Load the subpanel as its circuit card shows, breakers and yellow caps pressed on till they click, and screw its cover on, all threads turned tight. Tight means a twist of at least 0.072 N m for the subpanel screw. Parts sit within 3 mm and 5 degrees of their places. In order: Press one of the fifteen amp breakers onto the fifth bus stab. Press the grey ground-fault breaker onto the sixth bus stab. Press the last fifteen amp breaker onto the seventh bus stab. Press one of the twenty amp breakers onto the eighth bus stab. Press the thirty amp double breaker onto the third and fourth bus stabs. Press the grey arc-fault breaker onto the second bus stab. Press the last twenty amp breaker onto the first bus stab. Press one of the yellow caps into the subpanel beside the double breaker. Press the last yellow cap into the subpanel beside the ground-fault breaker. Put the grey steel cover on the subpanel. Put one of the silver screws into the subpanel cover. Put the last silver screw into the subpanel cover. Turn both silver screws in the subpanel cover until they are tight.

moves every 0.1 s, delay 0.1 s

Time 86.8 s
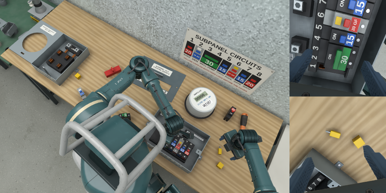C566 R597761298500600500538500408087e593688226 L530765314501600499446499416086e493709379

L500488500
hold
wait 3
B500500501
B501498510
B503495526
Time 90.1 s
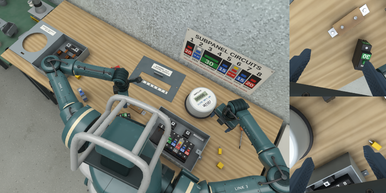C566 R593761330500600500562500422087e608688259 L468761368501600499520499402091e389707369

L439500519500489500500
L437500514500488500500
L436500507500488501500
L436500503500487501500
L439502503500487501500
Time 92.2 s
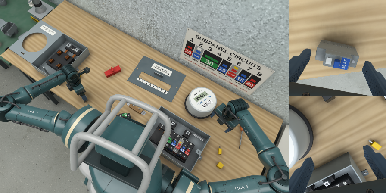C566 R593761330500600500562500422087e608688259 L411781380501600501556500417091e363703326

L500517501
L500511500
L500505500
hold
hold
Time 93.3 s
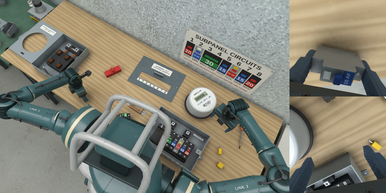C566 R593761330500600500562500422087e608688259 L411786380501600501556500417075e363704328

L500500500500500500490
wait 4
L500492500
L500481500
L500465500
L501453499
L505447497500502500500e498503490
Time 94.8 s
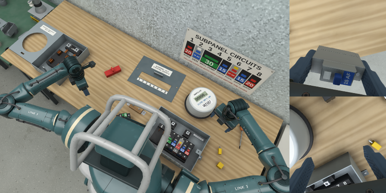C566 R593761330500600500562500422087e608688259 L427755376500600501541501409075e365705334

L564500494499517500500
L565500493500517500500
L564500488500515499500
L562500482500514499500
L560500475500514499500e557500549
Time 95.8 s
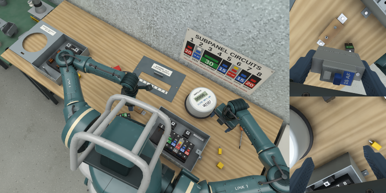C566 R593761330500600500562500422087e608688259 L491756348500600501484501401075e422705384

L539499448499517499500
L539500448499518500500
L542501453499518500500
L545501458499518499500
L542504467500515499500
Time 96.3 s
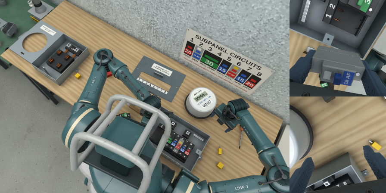C566 R593761330500600500562500422087e608688259 L511756326500600499457500410075e462705382

L536508476500512499500
L524509486500508500500e525501489
L513508494500504499500
L505505498
hold
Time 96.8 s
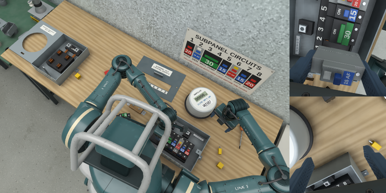C566 R593761330500600500562500422087e608688259 L522760319501600500446500416075e475707377

hold
hold
L499501501
L499503502499500500500
L500510501
L500516501
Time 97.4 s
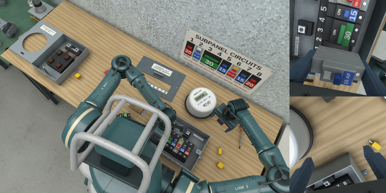C566 R593761330500600500562500422087e608688259 L522762319501600499446500416075e474708377

L500525500
L500530500
L500530500
L500526500
L500523500
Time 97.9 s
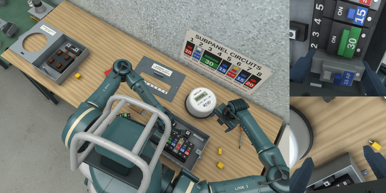C566 R593761330500600500562500422087e608688259 L522776319501600499446500416075e473716377

L500519499
L500517500
L500514500
L499510499
L499506499
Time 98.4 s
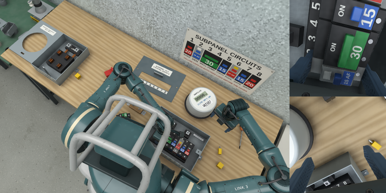C566 R593761330500600500562500422087e608688259 L522781319501600499446500416075e473719376

L499501499
L499497499
L499496499
hold
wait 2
L499496499500501500512
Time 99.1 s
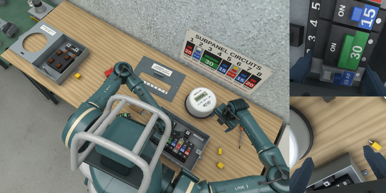C566 R593761330500600500562500422087e608688259 L522781319501600499446500416075e473719376

hold
L500497500500500500500
hold
hold
hold
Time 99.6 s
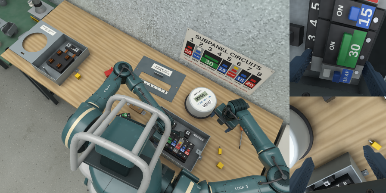C566 R593761330500600500562500422087e608688259 L522780319501600499445499416087e473718376

R504500504500506500503 L500492500
R510501509500514500504 L500483501
R519501516500526500500 L498471503500498500500
R526501522500537500500 L494463505500494500500
R531501528500545500500 L486465514500485500500e481479511
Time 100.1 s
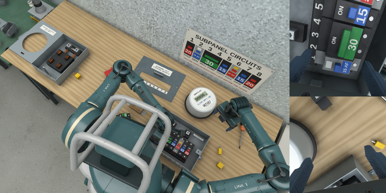C566 R599761335500600500538500408091e608689264 L522771320501600499447499415087e472713378

R534502530500549500500 L478474524500476500500e467482516
R534503530500549500500 L469485535500466501500
R532507527500546500500 L461494541500459501500
R524512522500536500500 L458498544500456501500
R517517515500525499500 L457499545500454501500
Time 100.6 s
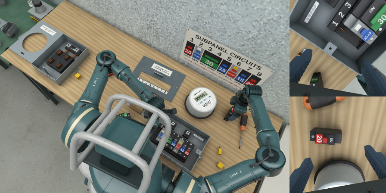C566 R616764350499600500456499410091e603692279 L506761336501600499501499400087e445708386

R509517508500513499500 L458499544500454501500
R504514502 L458500544501454501500
R501508500 L458500544501455501500
L458499544501456501500
L460499542500458501500
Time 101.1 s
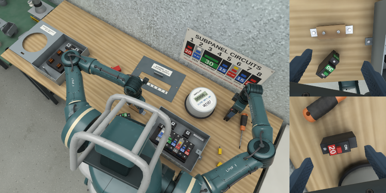C566 R619770353500600499441499419091e602696283 L484760359501600500575499434087e409708380

L465499537500462501500
L475499527501472500500
L484499518501482500500
L493500509501492501500
hold
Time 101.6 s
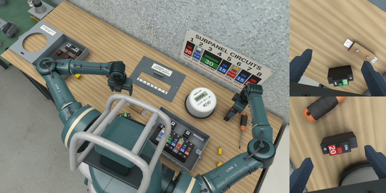C566 R619770352500600500441499419091e602696283 L469760374500600500598500481087e394707372

L500500500500500500500
L500500500
hold
hold
hold
hold
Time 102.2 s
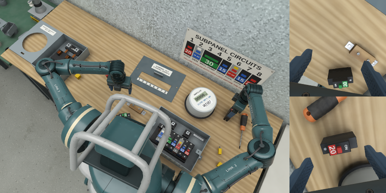C566 R619770352500600500441499419091e602696283 L469760374500600500598500481087e394707372

L501500499
hold
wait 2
R500506499
R500513498
R500522497
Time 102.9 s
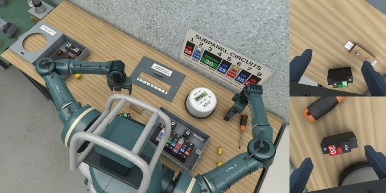C566 R619772352500600500441500419091e602697283 L469760374500600500598500481087e394707372

R500527497
R500528498
R500525499
R500518500
R501511500
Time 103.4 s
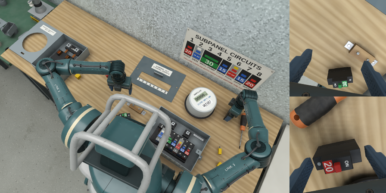C566 R619785351500600499441499419091e602704284 L469760374500600500598500481087e394707372

R500505500
hold
hold
R500499500500501500460
R500500500500501500460
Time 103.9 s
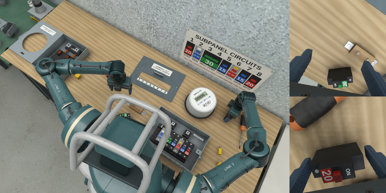C566 R619787351500600499441499419087e602704284 L469760374500600500598500481087e394707372

R500500500500500500460
R500500500500500500460
R500500500500500500490
R500500500500500500490
R500500500500500500490
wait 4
R500492500
R500482500
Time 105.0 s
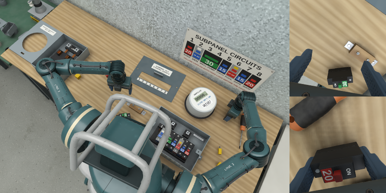C566 R619786351500600499441499419075e602704284 L469760374500600500598500481087e394707372

R500467501
R499456500500499500500
R497447499500496500500e500469492
R491448497500492500500e500471490 Le500497500
R479459494499482500500e501477487
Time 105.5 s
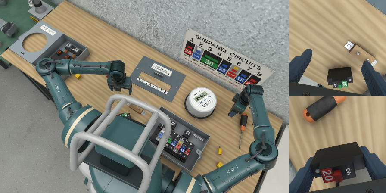C566 R617763351500600500446500416075e602691279 L469760374500600500598500481087e394707372

R467474490499471500500e503484485
R455487488500460500500e503486484
R447495486500453501500
R443499485500449501500
R443500484500449501500
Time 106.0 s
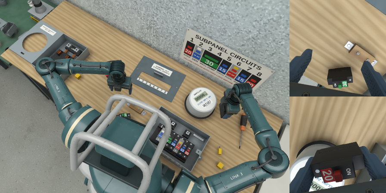C566 R594756344500600500516500401075e604685272 L469760374500600500598500481087e394706372

R443500484500449500500
R443500485500450500500
R443500485499450501500e495496510
R442501485499449501500e493495514
R443500485500449501500e492496517
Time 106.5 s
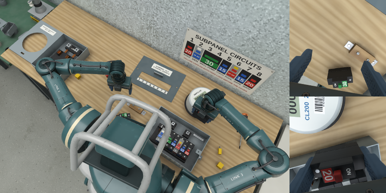C566 R563756335500600499589500455075e602683275 L469760374500600500598500481087e394706372

R443500485500449501500e490498521
R443500484500449501500e487498525
R443500484500450500500
R443500485500450500500
R445501486500452501500
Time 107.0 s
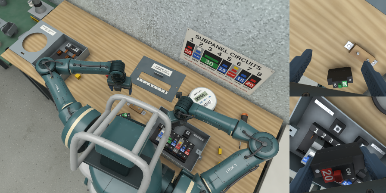C566 R533756327501600500589499545075e594682289 L469760374500600500598500481087e394706373

R454504487500459501500
R464508490500468501500
R477509494500479501500 L500500500
R489508498500490501500
R496505499e496499503
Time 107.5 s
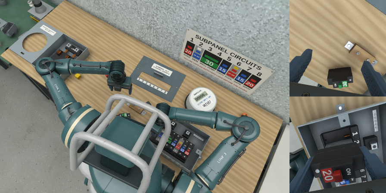C566 R517760322500600500555500583075e586685300 L469760374500600500598500481087e394706372

Re497498501
hold
R501499500500500500500
hold
hold
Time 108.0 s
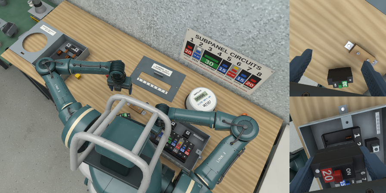C566 R517760322500600500555501584075e585685300 L469760374500600500598500481087e394706372

R500502501
R500505501500500499500
R500510501
R501516501
R500525501
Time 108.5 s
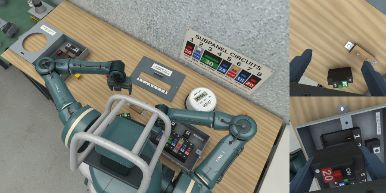C566 R517764323501600499555500584075e585687302 L469760374500600500598500481087e394706372

R500531500
R500530500
R501526500500501500500
R501523500
R500520500
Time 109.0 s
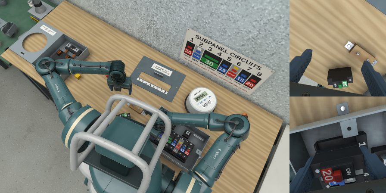C566 R517779323501600499556500583075e583696305 L469760374500600500598500481087e394706372

R500517500
R500513500
R500510501 L500501501
R500506500
R500501500e497497501
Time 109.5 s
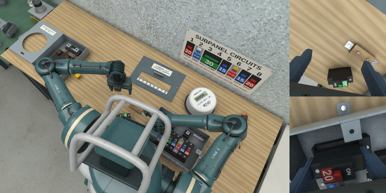C566 R517782322501600500555500583075e583697305 L469760374500600500598500481087e394706372

R500497500
R500496500
hold
hold
hold
R500496501500500500512
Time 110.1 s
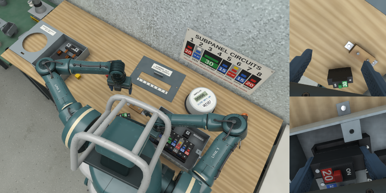C566 R517782322501600500555500583075e583696305 L469760374500600500598500481087e394706372

hold
hold
hold
hold
hold
R500493499 L493500503500497500483
